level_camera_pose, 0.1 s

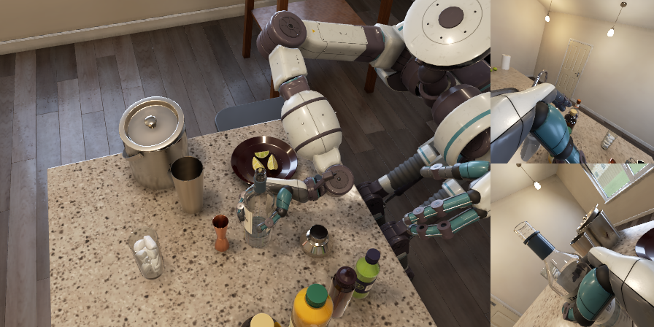R 20 981 642, -62 28 -73, -77 -1 64, 41, tips 22 23 151, 30 85 152, 6 85 154. L 327 659 483, -76 58 30, 44 12 89, 119, tips 21 13 152, 30 -130 154, 6 -130 154. Camera 1107, 0 76 65, 100 -1 0
R505745411438528427423499564041t500500500i500500500m500500500 L582665371424558530544512589119t500500500i500500500m500500500

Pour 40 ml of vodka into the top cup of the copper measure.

R505745411438528427423499564026t502529494i500481496m500487495
